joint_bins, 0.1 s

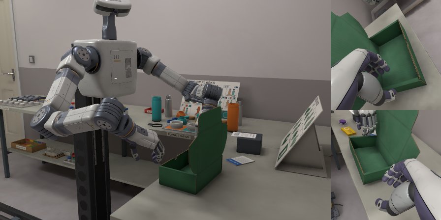R joints 27 45 -6 81 89 -90 -34, 522 -342 944, -25 32 -91, 70 72 6, 40, tips 15 19 124, 21 74 126, 4 74 125, -13 75 122, -27 76 110. L joints 56 18 -61 80 72 -67 -29, 568 -23 911, 0 1 -100, -21 98 1, 42, tips 15 -19 124, 21 -75 126, 4 -77 126, -13 -75 122, -27 -76 109. Torso joints 743. Base. Camera 1060 -1052 1280, -53 82 -20, 84 55 0

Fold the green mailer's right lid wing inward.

126 126 131 128 127 134 139 106 128 128 128 128 128 128 128 128 128 128 128 128 128 128 128 127 122 125 129 113 129 151 108 128 128 128 128 128 128 128 128 128 128 128 128 128 128 128 128 128 128 128
